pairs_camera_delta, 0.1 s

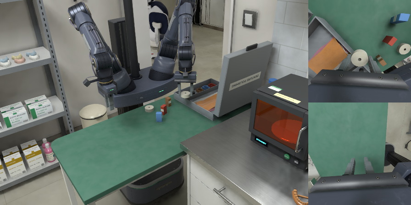R -207 17 1335, 7 87 48, -54 -37 76, 27. L 169 -49 1526, 6 87 48, -98 -4 19, 51. Base. Camera 804, -6 -87 -48

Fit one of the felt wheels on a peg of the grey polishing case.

R: position x=+0 y=+0 z=+0 | L: position x=+15 y=-17 z=+30 rotation rx=+0.1 ry=+0.0 rz=+0.0 grip=-5 | base forward=+0 left=+0 turn_left=+0.0
